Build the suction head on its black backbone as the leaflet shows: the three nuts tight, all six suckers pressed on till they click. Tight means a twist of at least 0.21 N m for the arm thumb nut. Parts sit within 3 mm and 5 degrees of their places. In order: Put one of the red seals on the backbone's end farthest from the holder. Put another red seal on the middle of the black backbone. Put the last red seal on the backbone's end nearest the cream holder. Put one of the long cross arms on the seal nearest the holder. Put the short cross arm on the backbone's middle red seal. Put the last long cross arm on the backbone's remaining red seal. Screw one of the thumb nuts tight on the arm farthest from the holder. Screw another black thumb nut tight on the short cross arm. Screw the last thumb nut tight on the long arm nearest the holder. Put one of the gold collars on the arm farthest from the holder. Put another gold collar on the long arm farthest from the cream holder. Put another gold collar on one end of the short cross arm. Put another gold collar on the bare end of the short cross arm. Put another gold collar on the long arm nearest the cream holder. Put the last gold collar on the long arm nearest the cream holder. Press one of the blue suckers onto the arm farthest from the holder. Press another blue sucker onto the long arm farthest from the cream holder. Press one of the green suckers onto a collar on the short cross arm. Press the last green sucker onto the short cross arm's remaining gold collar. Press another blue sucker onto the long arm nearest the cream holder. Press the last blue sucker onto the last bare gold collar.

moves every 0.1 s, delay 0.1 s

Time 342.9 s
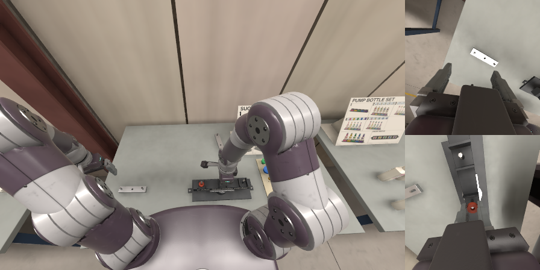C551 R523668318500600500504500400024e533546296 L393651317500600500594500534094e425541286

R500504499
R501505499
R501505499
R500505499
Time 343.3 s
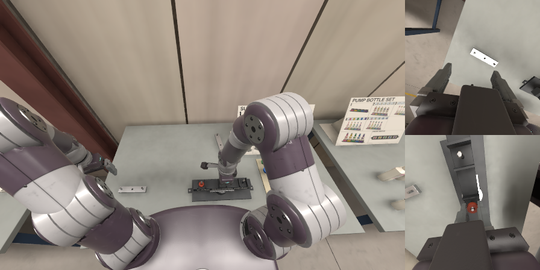C551 R523670318500600500504500400024e533547298 L393651317500600500594500534094e425541286

R500505499
R501505499
R501505499
R500504499
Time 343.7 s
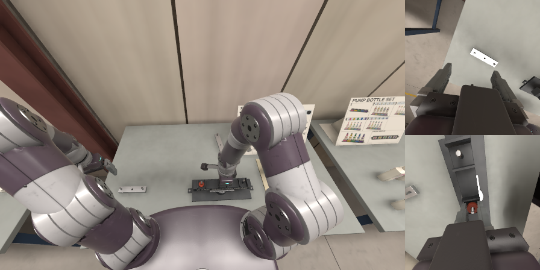C551 R523673318500600500504500400024e532549300 L393651317500600500594500534094e425541286

R500504499
R500505499
R500505499
R500504499
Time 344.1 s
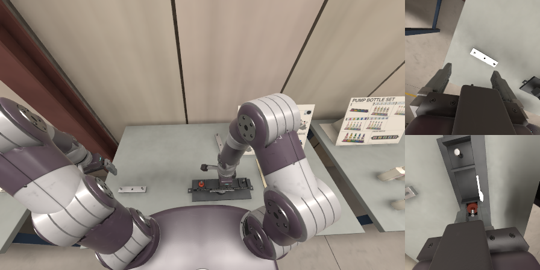C551 R523675318500600500504500400024e531550301 L393651317500600500594500534094e425541286

hold
hold
hold
R501500499500500500514
R501500499500500500508
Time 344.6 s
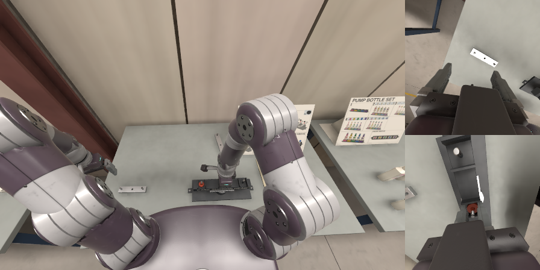C551 R523675318500600500504500400026e531551302 L393651317500600500594500534094e425541286

hold
hold
R500497499
R500491499
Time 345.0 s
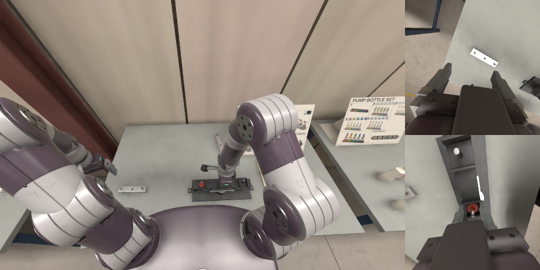C551 R523675318500600500504500400032e531551302 L393651317500600500594500534094e425541286

R501479500
R503466500
R514468502
R530482508
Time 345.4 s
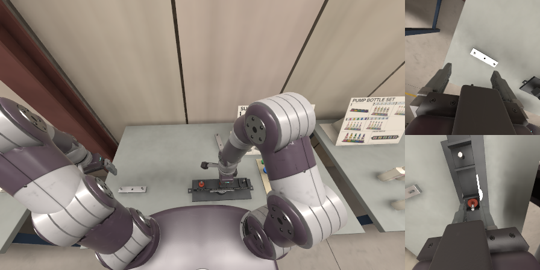C551 R524665318500600501504501400032e536543292 L393651317501600500594500534094e426541286

R544495512
R550501515
R552504512
R552506506500500499500
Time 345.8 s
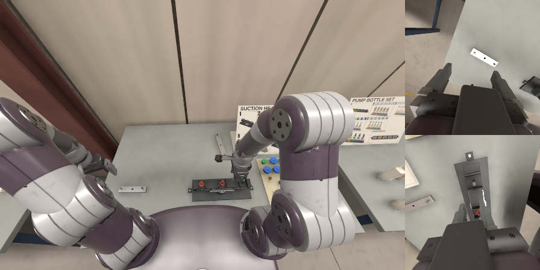C551 R542663324499600500504500400032e546543295 L393651317501600500594500534094e425541286

R551509497
R550511488
R548513480
R547514475
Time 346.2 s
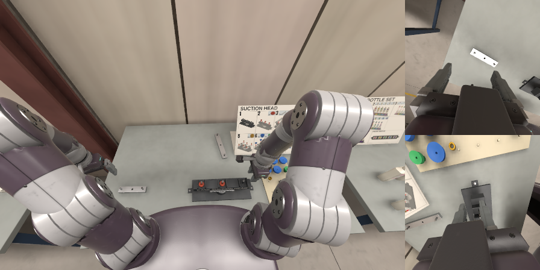C551 R563667322499600500504500400032e559546297 L393651317501600500594500534094e425541286

R546515473500500499500
R546516472
R546516472
R546515471
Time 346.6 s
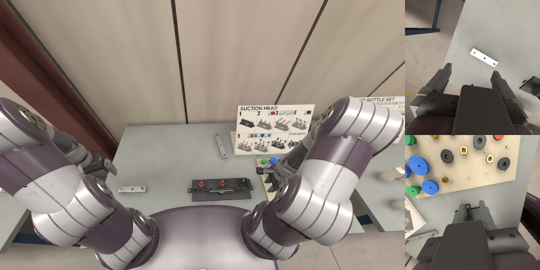C551 R583674311498600500504501400032e574551295 L393651317501600500594500534094e425541286

R546515471
R546516471
R543516473
R539516476
